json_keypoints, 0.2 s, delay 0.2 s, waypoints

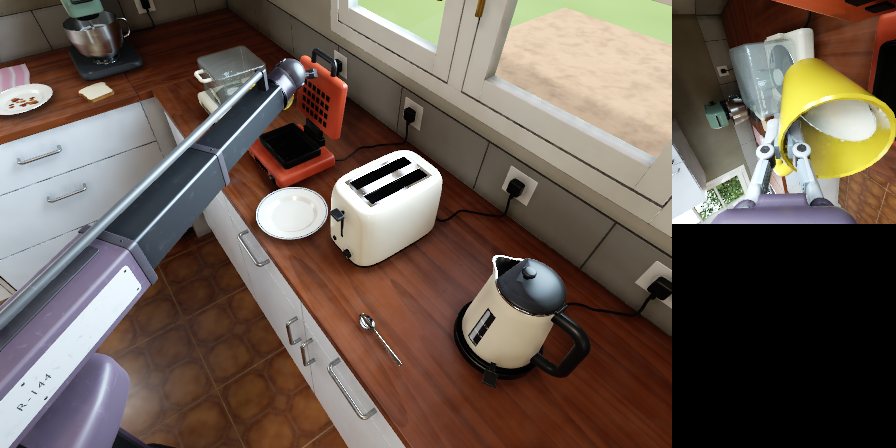R 127 1042 233, -51 68 -54, 32 -43 -84, 4. Camera 508 31 815, -13 65 -75, 98 18 -1
{"arm": {"points": [187.6, 960.8, 296.9, 123.1, 1046.9, 242.6, 130.6, 1036.8, 222.7]}}

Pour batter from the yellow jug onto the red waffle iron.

{"arm": {"points": [191.9, 953.7, 302.2, 126.0, 1042.3, 254.3, 131.7, 1034.7, 236.5]}}
